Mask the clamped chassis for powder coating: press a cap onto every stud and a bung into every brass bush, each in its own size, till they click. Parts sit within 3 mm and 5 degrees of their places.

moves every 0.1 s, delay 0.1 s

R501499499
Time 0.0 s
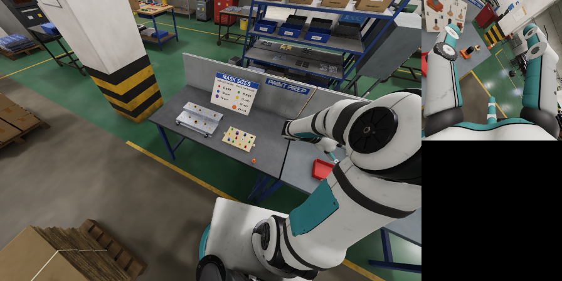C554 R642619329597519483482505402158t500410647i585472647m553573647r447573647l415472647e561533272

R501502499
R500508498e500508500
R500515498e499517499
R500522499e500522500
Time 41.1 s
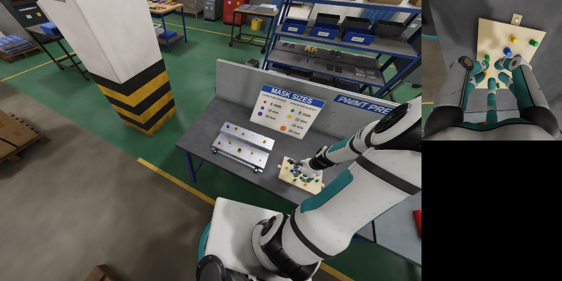C554 R633692327506600507596492528027t500478646i521493646m512518646r487517646l479493647e589545283

R532517482494506506500
R520520488496504503500
R509518494498502501500
R503512497
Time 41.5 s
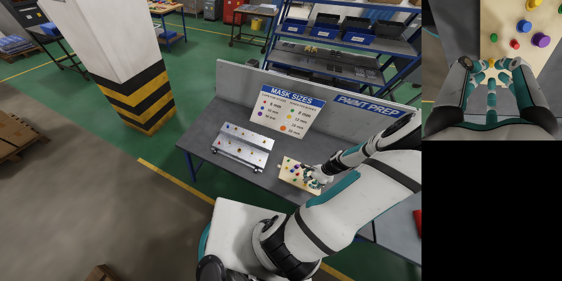C554 R643699322500600500597500523027t500478646i521493646m512518646r487517646l479493647e598551285

R500506499
R499501499
hold
hold
hold
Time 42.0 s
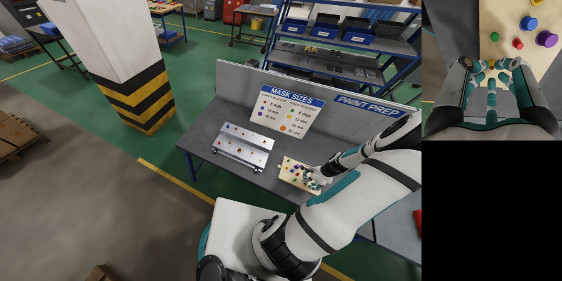C554 R643702321500600500597500522027t500478646i521493646m512518646r487517646l479493647e600554286

hold
hold
R498500500
hold
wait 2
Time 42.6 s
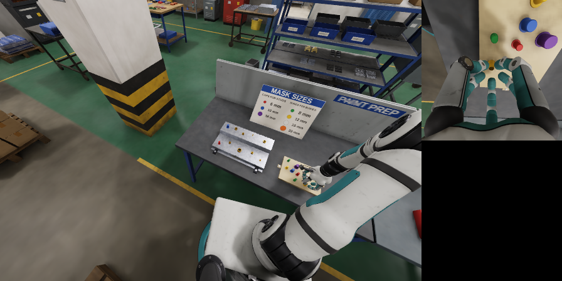C554 R643702322500600500597500522027t500478646i521493646m512518646r487517646l479493647e600554287

R499505499
R499511499t500503499i495502498m498496498r503496498l505502498
R499513499t500501500i499500500m500499500r501499500l501501500
R500511499t500504501i497501501m498497501r502497501l504501501
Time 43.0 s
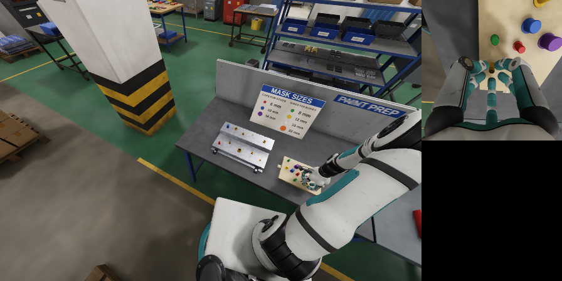C554 R643705322500600500597500522024t500479646i519494646m512516645r489516646l481494646e601555288

R500508499i498501501r502498501l503501501
R500505499t500505500i496501500m498497500r503496500l505501500
Rt500506500i495502500m497495500r503495500l506502500
Rt500506500i495502500m497496500r503495500l505502500
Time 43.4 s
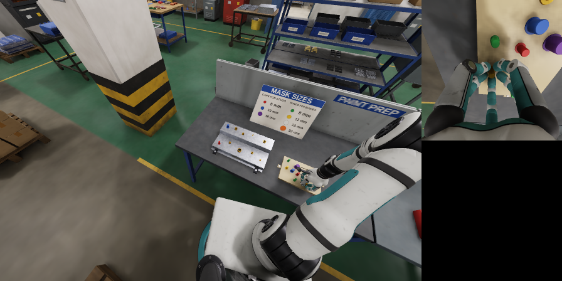C554 R643709322500600500597500522017t500484647i516495647m510514647r491513647l485495647e603558289

Rt500505500i495502500m497496500r503495500l505502500
Rt500506500i495502500m497495500l506502500
Rt500501499m499499500r501499499l502500499
R499499499t500505497i494501497m497495497r504494496l506502496
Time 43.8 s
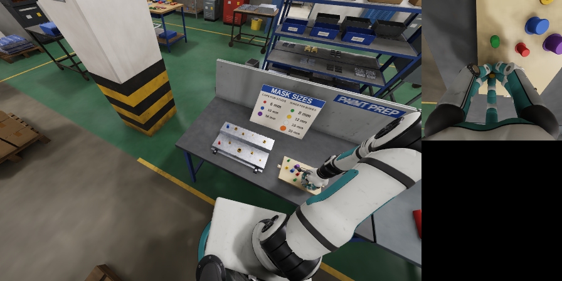C554 R643709322500600500597500522010t500488648i512496648m508511648r492511648l488496649e603558289

R499493499t500507495i491502494m494492494r507491493l510503493
R499484500t500506496i493502495m495494495r506492495l508503495
R498472501501500499500t500505497i495502496m496495496r504494496l506502496
R495462502503500497500
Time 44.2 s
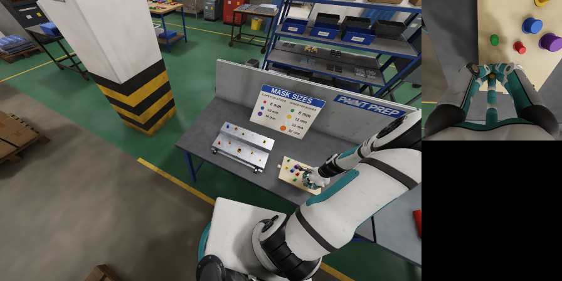C554 R642702322501600501597499522008t500488647i512496647m508510647r493510647l489496647e600554286

R490455507506500493500l506502497
R484454513509499490500
R476461522511498489500
R469470528511497490500
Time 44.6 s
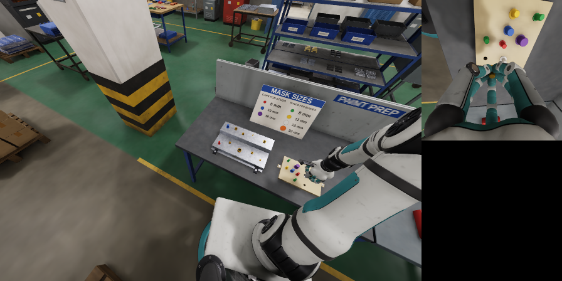C554 R636684329514598513596484523008t500488647i512496646m508510647r493510647l489496647e584541278

R466480533509496494500i494502497r504493496l507502496
R464489536507496498500t500506497i493502496m495494496l508503495
R463496538505497501500i492503496r505492495
R463498538504498503500
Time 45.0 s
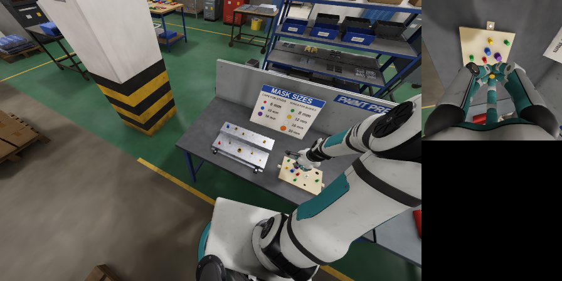C554 R623678342518595524594476525008t500489647i512496646m508510647r493510647l489496647e576538277

R463499538503499503500
R462500538503500504500m495493495
R462500538503501504500
R463500538503501504500
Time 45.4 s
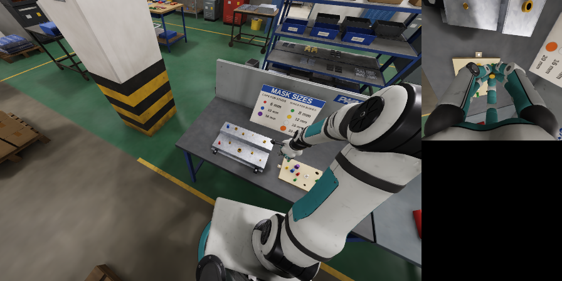C554 R607678358514595528595479525008t500489647i512496647m507510647r493510647l489497647e571539283

R463499538503501504500
R463499538503502505500
R463499537503502505500
R463499538504502504500
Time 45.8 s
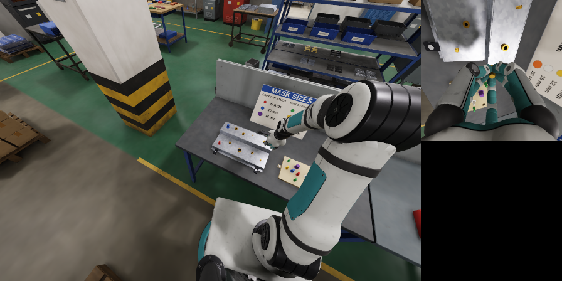C554 R590678375509595531596484521008t500489647i512496647m508510646r493510647l489497647e567542290

R463499538503502504500
R463499538502502504500
R463499538499501504500
R463499538495501504500
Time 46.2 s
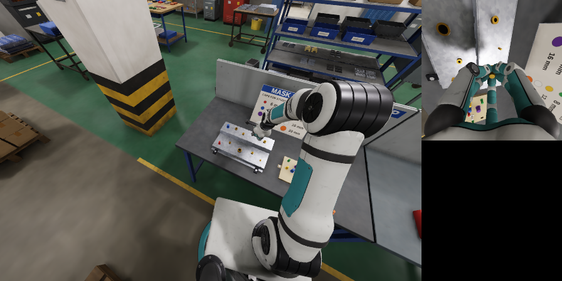C554 R574678392505594533598488518008t500489647i512496647m508510646r493510647l489497647e561546299

R465499537490500504500t500505497i493502496m495495496r504493496l507502496
R466500536486500504500t500506497m495494496r505492496l508502496
R469501534485499503500t500505497m495495496r504493496l507502496
R471503532485498501500t500504498i495502497m496496497r504494496l506502497
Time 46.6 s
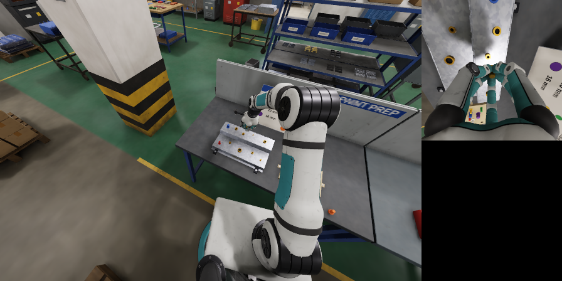C554 R556679409501599513598497519008t500488647i512496646m507510646r493510647l489496647e555561315

R474506527488498501500
R478509522492498501500
R486510514497498500500t500505498i494502497m496495497
R495510506
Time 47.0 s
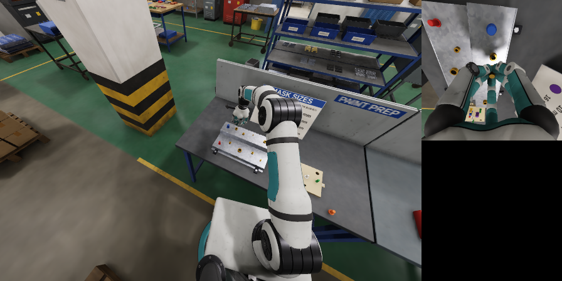C554 R547682418500600500597500522008t500488647i512496646m507510646r493510647l489496647e551574324

R500506501r504493496l507503496
Rt500505497
hold
hold
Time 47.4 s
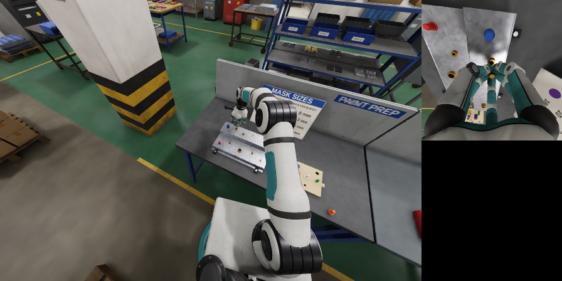C554 R546685419500600500597500523008t500489647i512496647m507511647r493510647l489496647e550578327

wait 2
R501498498
R502498498
hold
R501499498
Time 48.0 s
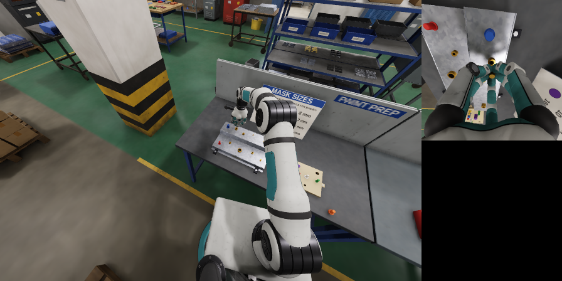C554 R547685419500600500597500523008t500488647i512496647m507511647r493510647l489497647e550578327

hold
hold
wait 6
R500503499499500500500
R500508499499500499500
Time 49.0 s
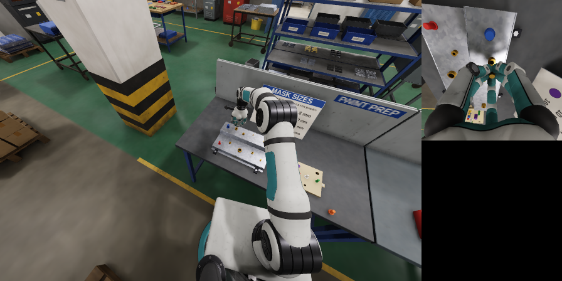C554 R547685419500600500597500523008t500488647i512496647m507511647r493510647l489497647e551578327

R500509499
R500506498
R501505498
R501505498
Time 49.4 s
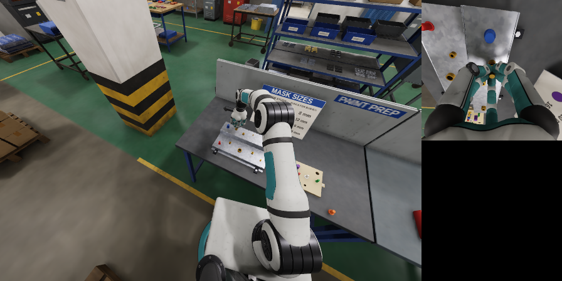C554 R546688419501600499597499523008t500488647i512496647m507511647r493510647l489497647e550580328

R501504499
R501504499
Ri493502496m495494496r505493496
Ri492502496l508503496
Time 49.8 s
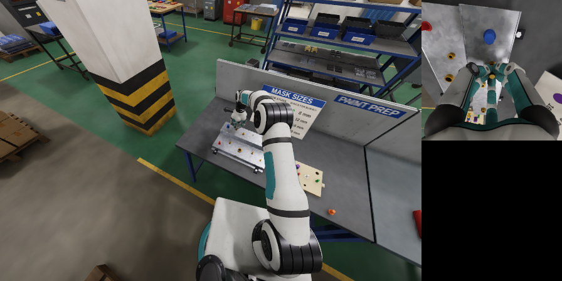C554 R546690419501600500597499523008t500489647i512496647m507511647r493510647l489497647e550581328

Rt500506497i492502495m495493495r506492495
hold
R501502498t500507497i490503495m494492495r507491494l510503495
R501506498t500510495i487504493m492489493r509488492l513505492
R501510499i486504492m491489492r509487491l514505491
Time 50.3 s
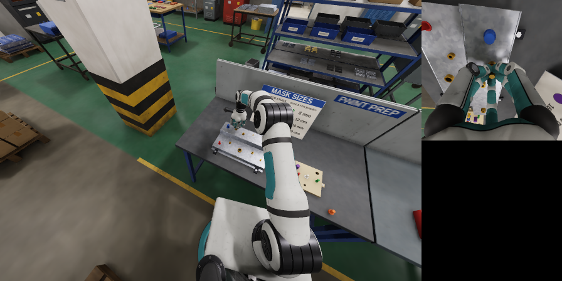C554 R546690419501600499597499523008t500489647i511496646m507510646r493510647l489497647e550582329

R501511499
R501512498
R501512498
hold
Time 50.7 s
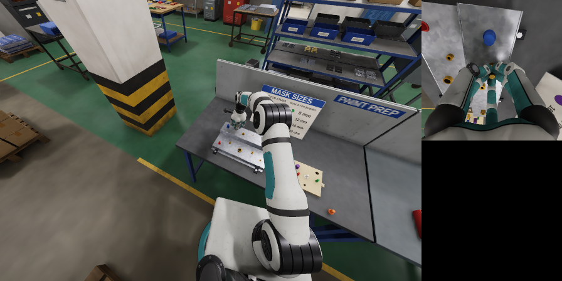C554 R546692420501600500597499523007t500489647i511496646m507510646r493509647l489497646e550583330

hold
R501504498
R501500498
R501498498
R501497498
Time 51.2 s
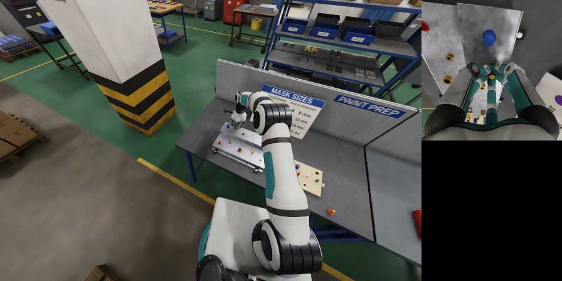C554 R546692420501600499597499523007t500489647i511496646m507510646r493509647l489497646e550583329

hold
R500497498t500507496i491503495m494492495r507491494l510503494
hold
Rt500508496i490503494m493491494r507490493l511503494
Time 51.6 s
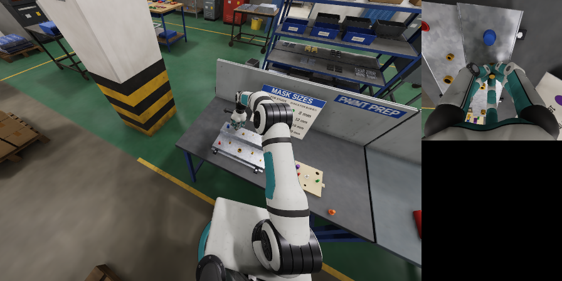C554 R546692419501600499597499523007t500489647i511496646m507510646r493510647l489497647e550582328

Rt500506497i492503495m494493495r506492495l509503495
R501498499t500502499i497501498m498497498r502497498l503501498
Rt500499500i501500500m500501500r499500500l500500499
Rl499500500
R501496499t500499500m500501500r500501500
R501488498i501500500m501501500l499500500
R503479497501500500500t500497499i503499499m502502499r499502499l497499499
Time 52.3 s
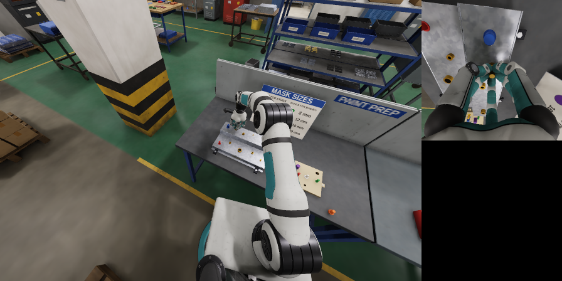C554 R546691419501600499597499523011t500487647i513496647m508512647r492511648l487496647e550582328

R513473490504501500500t500494499i506498499m504505499r496505499l494498499
R524472482508502500500t500499500i500499500m501500500r499500500l499500500
R533478475512502500500t500498500i502499501m501502501r498502500l498499501
R537487471515502500500t500496500i504498501m502503501r497503500l496498501
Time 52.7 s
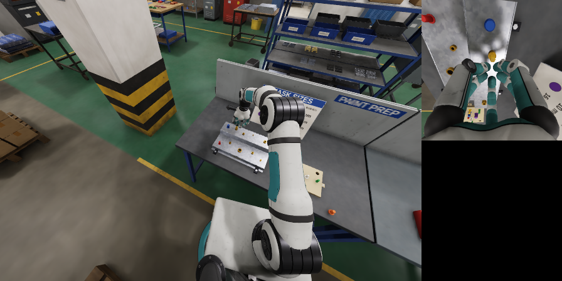C554 R552681416501600506598497521019t500483647i517495646m511515646r490514647l484495646e553570322

R539494470517501499500t500495500l495498500
R540497469516501497500t500496500r498503500
R542499468512500496500m501501500
R544499468507499496500
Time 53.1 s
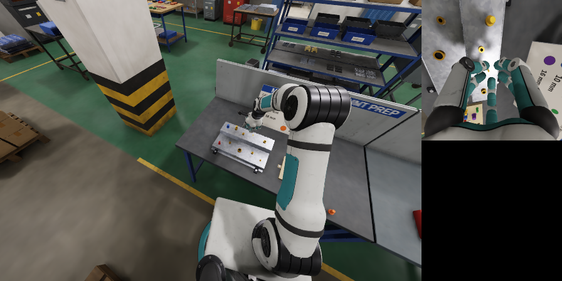C554 R568678405503596529598491518026t500479647i520493647m512517647r488517647l480494647e559553308

R544499469502499496500
R544499469499499496500
R544499469498498496500
R544499469498499496500
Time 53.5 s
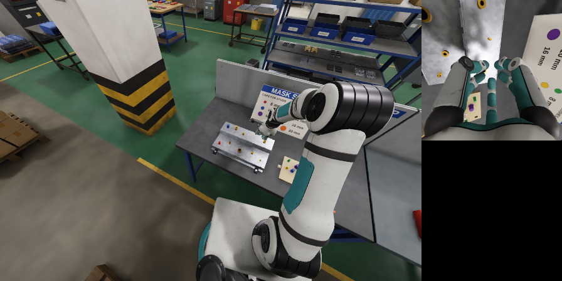C554 R587678392508594535597485519027t500478647i521493647m513517647r487517647l479493647e566547300

R544499468498499496500
R544500468497500496500
R544502469494501498500
R544505470491501500500
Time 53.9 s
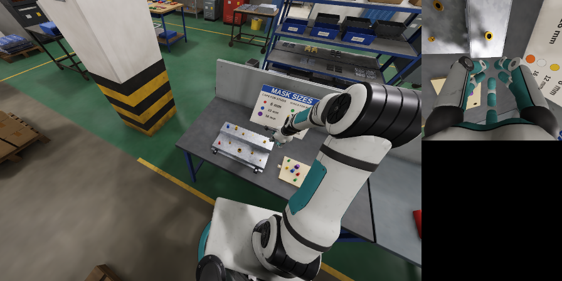C554 R606678379512594532596480521027t500478647i521493647m513517647r487517647l479493647e572545294

R542511472488501503500
R538518475485502506500
R531528480485502507500
R524535484487501507500
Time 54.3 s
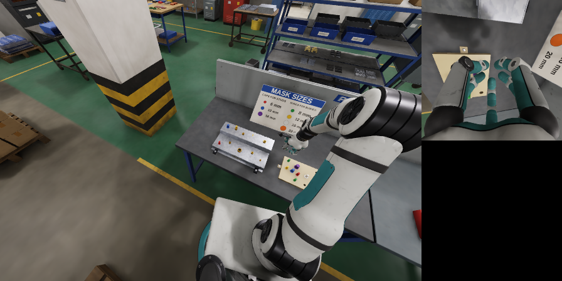C554 R626684366507599513597490522027t500478647i521493647m513517647r487517647l479493647e585552298

R515535489491501505500
R507530494494500503500
R502522497
R500514499
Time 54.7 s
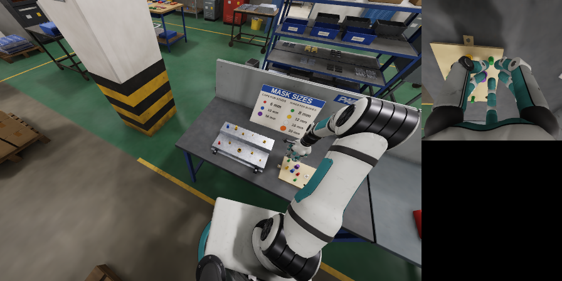C554 R631698362500600500597500522027t500478647i521493647m513517647r487517647l479493647e591561303

R499506499
hold
R500499500
hold
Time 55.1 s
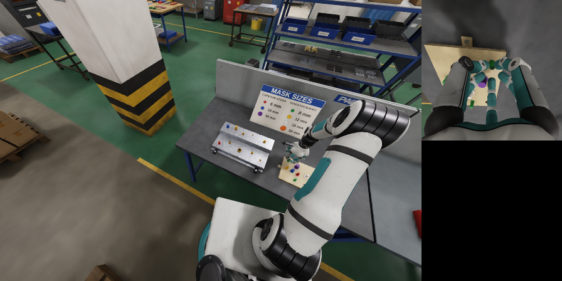C554 R631702362500600500597500523027t500478647i521493647m513517647r487517647l479493647e592563305

R500500499t500502500i498501500m499499500r501499500l502501500
R500505499t500503499i495502498m497496498r503496498l504502498
R500511499t500501500i498501500m499498500r501499500l501500500
R500513499i499501500m499499500l501500500
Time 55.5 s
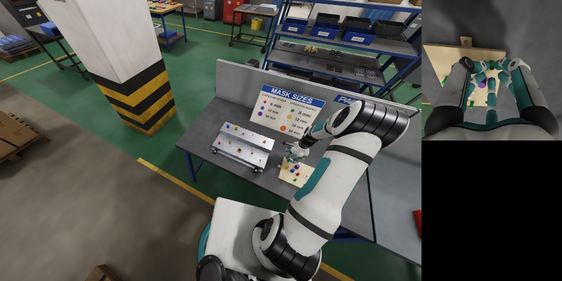C554 R631703362500600500597500523024t500480646i519494647m512516647r488516646l481494646e593564306

R499512499t500503499i496501498m497496498r502497498l504501498
R499508499t500501500i499500500m499499500r500499500l501500500
R500505499t500504500i496501500m498497500r502497500l503501500
R500502499t500503501m498498501l502501501
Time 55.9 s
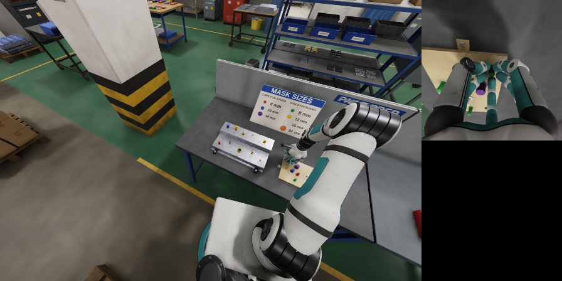C554 R631708362500600500597500523018t500482646i516495646m510513646r490514645l483495645e594567308

Rt500504500i496501500m497497500r502497500l503501500
Rt500505500i496502500m497496500r503497500l504501500
Rt500505500i496502500m497496500r503497500l504501500
Rt500505500i495502500m497496500r503497500l504501500
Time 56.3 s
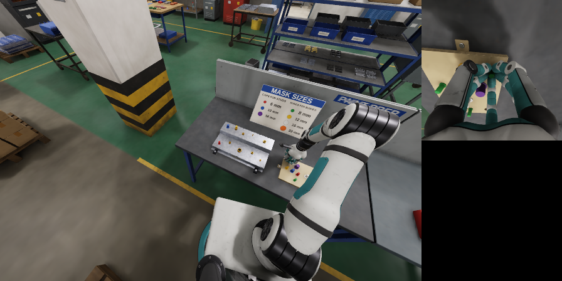C554 R631709362500600500597500523012t500486647i513496647m508511647r491512646l486495646e594567308

R500498499t500501499i498500499m499498499r500499500l501500500
R500493499500500501500t500504497i494502496m496494496r503496497l505502497
R500486499t500506496i492503495m495492494r505493495l508503495
R497474500502501499500
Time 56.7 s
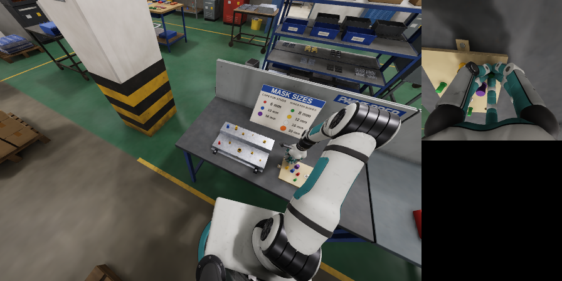C554 R631708362500600500597500523009t500487647i511496647m507510647r492511647l487496647e594567307

R491466501504501497500i493502496l507502496
R480462505508500495500
R469466509512500493500
R460475512514501493500
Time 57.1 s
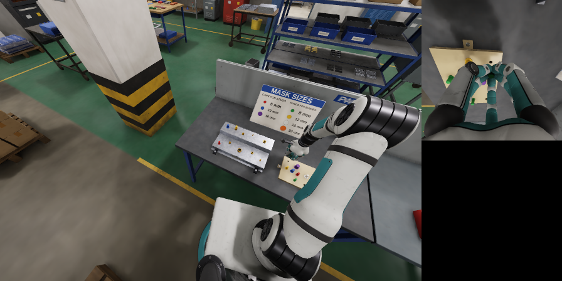C554 R627695363504600506597495522008t500488647i511497646m506509647r492510646l488496646e587556301

R455484513514502495500
R453491515513503498500
R452496515510504501500
R452498516507505504500
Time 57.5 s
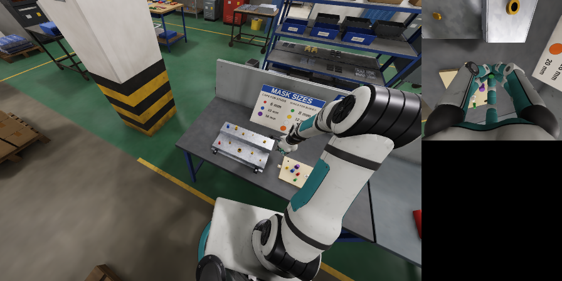C554 R609687370512596526597483516008t500488647i511497646m506509647r493510646l488496646e575547296

R452499516504506505500
R452499516502507506500
R452499516502507507500
R452499516502507507500
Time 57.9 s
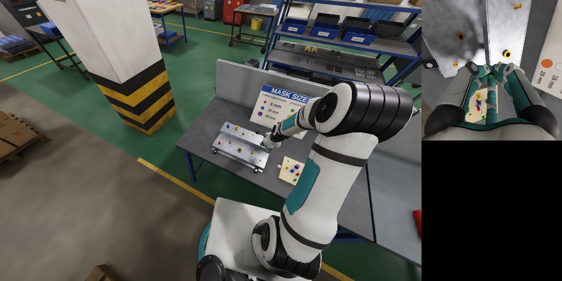C554 R588687377509594531599488506008t500488647i511497646m506509647r493510646l488496646e566546298

R452499516501506506500
R452499516497505506500
R452499517493505506500
R453500517489504505500
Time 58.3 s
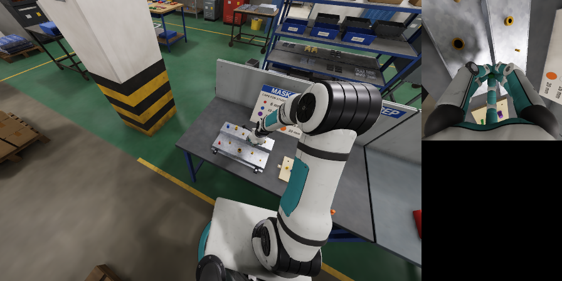C554 R566687384504595530600497497008t500488647i511497646m506509647r493510646l488496646e558548301

R455501517485502504500
R456503516484500502500
R458506515486499501500
R466510512490498500500
